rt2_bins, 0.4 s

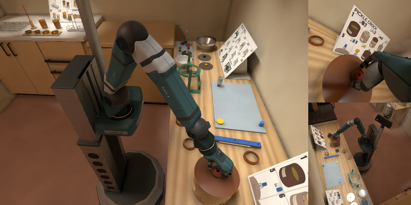R 507 -256 169, 0 0 -100, 85 -52 0, 23, tips 13 21 124, 16 72 125, 6 45 63. Base. Camera 316 -597 872, -10 71 -70, 99 10 -4

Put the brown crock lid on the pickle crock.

0 128 129 125 128 128 128 193 126 105 134 126 151 134 128 128 128 128 128 128
